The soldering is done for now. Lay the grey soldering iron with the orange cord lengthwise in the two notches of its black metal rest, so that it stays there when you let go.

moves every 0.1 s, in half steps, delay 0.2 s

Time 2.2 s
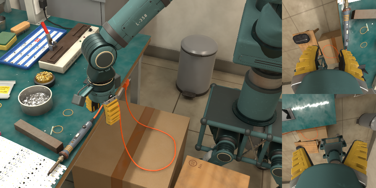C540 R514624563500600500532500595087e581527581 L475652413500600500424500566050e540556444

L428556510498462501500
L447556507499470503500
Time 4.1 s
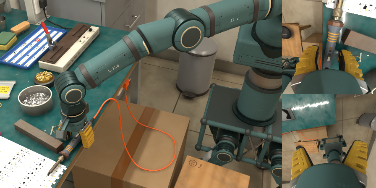C540 R514624563500600500532500595087e581528581 L456681415500600501408500540050e529605448

L500500500
hold
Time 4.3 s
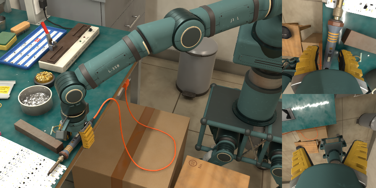C540 R514624563500600500532500595087e581527581 L456681415500600501408499540050e529605448

hold
hold
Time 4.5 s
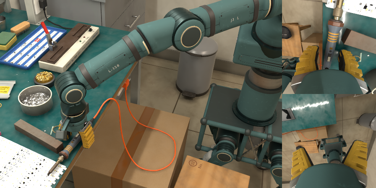C540 R514624563500600500532500595087e581527581 L456681415500600501408499540050e529605448

hold
hold
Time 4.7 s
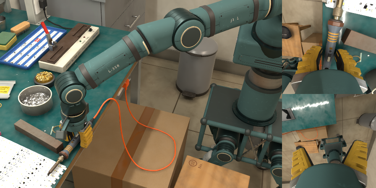C540 R514624563500600500532500595087e581527581 L456681415500600501408499540034e529605448

hold
L500486500500500500491
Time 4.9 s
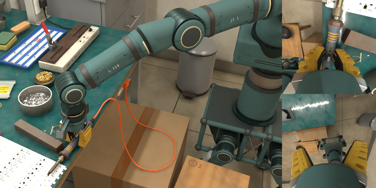C540 R514624563500600500532500595087e581527581 L456681415500600501408499540020e529605448

L500468500
L498440505
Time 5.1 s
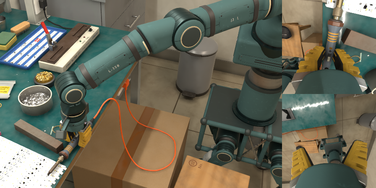C540 R514624563500600500532500595087e581527581 L456681415500600501408499540020e529605448

L501424513
L502416538500498500500
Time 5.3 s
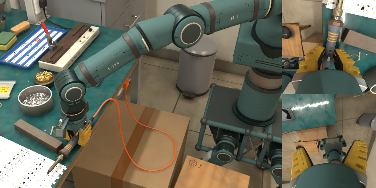C540 R514624563500600500532500595087e581528581 L456679415500600501408499540020e529601448

L509426561499498498492
L510448588499498498492
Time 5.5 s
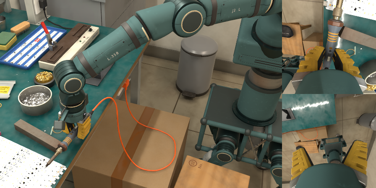C540 R514624563500600500532500595087e581527581 L456670417499600500408499540019e529592448

L510470606499496498492
L511490615
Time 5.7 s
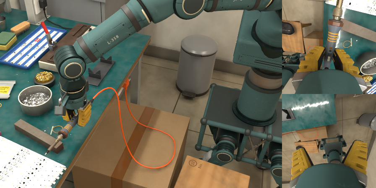C540 R514624563500600500532500595087e581528581 L457663423499600500408499539019e529580452

L511496615500496500500
L512500617
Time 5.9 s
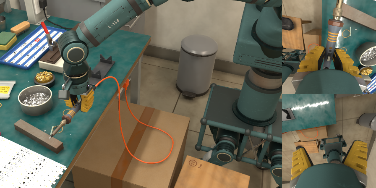C540 R514624563500600500532500595087e581528581 L457660430500600500408500538019e529571457

L512498617
L511498620502498499500
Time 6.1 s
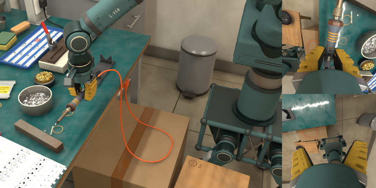C540 R514624563500600500532500595087e581528581 L459659445500600499407500537019e529566464

L512498617502496499500
L512500617500496500500
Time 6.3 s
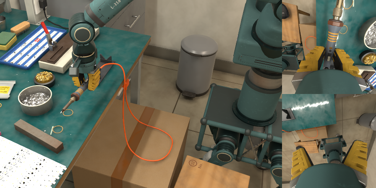C540 R514624563500600500532500595087e581528581 L460659458499600499407500536019e529562470

L513500614500496500500
L512502617
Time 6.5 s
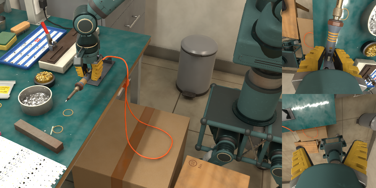C540 R514624563500600500532500595087e581528581 L461659470500600500406500535019e529560477

L511504615500496500500
L510514602
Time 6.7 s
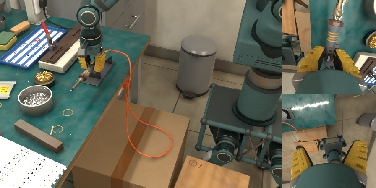C540 R514624563500600500532500595087e581528581 L462659482499600499406500534019e529558484

L508524580
L506532552
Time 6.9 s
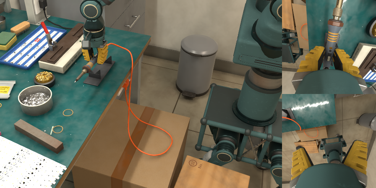C540 R514624563500600500532500595087e581527581 L463659494499600499405500533019e530558491

L503528526
L499518507
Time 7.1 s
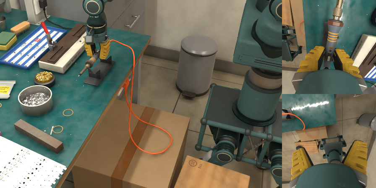C540 R514624563500600500532500595087e581527581 L464662503500600499405500532019e530560496

hold
L500500500
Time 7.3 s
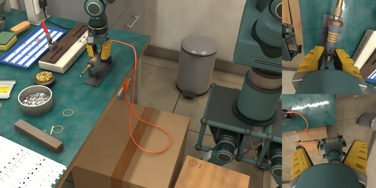C540 R514624563500600500532500595087e581527581 L464665506500600499405500532019e529562498

hold
hold
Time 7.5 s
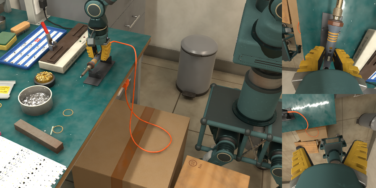C540 R514624563500600500532500595087e581527581 L464666506500600499405500532019e529563498

L500500500
hold
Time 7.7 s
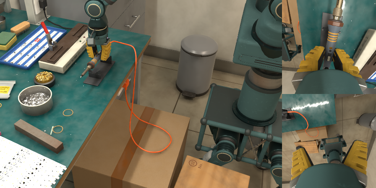C540 R514624563500600500532500595087e581527581 L464666506499600499405500532019e529563498

hold
L502508499
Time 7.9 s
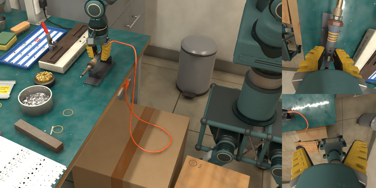C540 R514624563500600500532500595087e581527581 L464666506499600499405500532019e529563498

L504520498
L504530498
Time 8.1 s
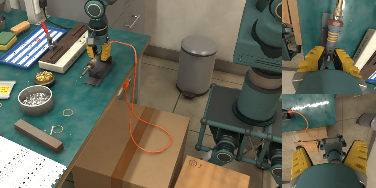C540 R514624563500600500532500595087e581527581 L464666506499600499405500532019e529563498

L499532498
L500528500
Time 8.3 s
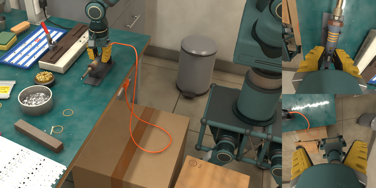C540 R514624563500600500532500595087e581527581 L465669506500600499405500532019e528564499

L500524500
L500514500
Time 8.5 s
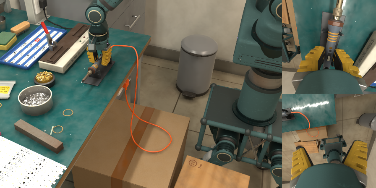C540 R514624563500600500532500595087e581527581 L465671506500600499405500532019e528566499

hold
hold
